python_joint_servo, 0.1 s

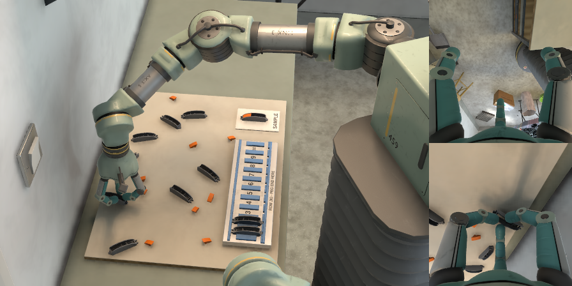R joints 87 35 -118 59 -91 69 -146, 616 -328 858, 5 7 -100, 83 -56 0, 14, tips 0 -12 133, 15 9 133, -14 8 133. L joints 106 48 -97 93 -117 116 -84, 523 292 1105, 0 0 -100, 0 -100 0, 142, tips 0 82 147, 71 -41 147, -71 -41 147. Torso joints 421. Base. Camera 722 750 2113, -21 -67 -71, -95 31 -1
right.servo_j([1.518, 0.618, -2.063, 1.024, -1.593, 1.209, -2.553])
right.gripper.move(0.014)
right.move_thumb(0.000, -0.012, 0.133)
right.move_index(0.015, 0.009, 0.133)
right.move_middle(-0.014, 0.008, 0.133)
left.servo_j([1.858, 0.830, -1.700, 1.615, -2.046, 2.016, -1.461])
left.gripper.move(0.142)
left.move_thumb(0.000, 0.082, 0.147)
left.move_index(0.071, -0.041, 0.147)
left.move_middle(-0.071, -0.041, 0.147)
torso.move(0.421)
base.move(0.000, 0.000, 0.000)

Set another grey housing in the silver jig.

right.servo_j([1.614, 0.725, -2.088, 1.314, -1.667, 1.185, -2.379])
right.gripper.move(0.000)
right.move_thumb(0.000, -0.012, 0.131)
right.move_index(0.009, 0.005, 0.129)
right.move_middle(-0.007, 0.004, 0.129)
left.servo_j([1.859, 0.831, -1.700, 1.618, -2.046, 2.016, -1.460])
